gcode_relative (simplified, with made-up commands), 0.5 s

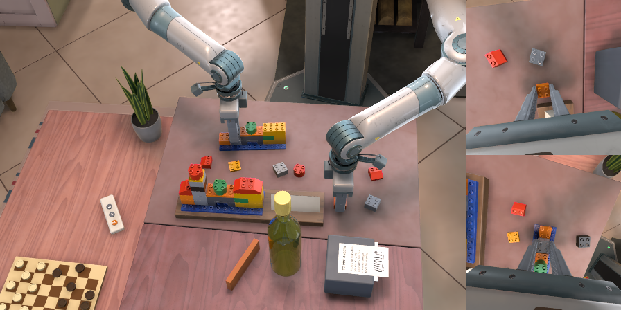R 603 -127 44, 0 -1 -100, -95 -30 0, 31. L 723 210 16, 0 0 -100, 97 24 0, 31. Base. Camera 1542 347 1323, -54 -28 -80, -35 93 -10

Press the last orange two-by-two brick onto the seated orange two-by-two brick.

T1 G91 G1 X-0.4 Y-1.2 Z-7.0 A0.4 B0.1 C0.0 S20.8
T2 G91 G1 X0.3 Y0.1 Z0.4 A0.0 B0.0 C0.0 S20.8
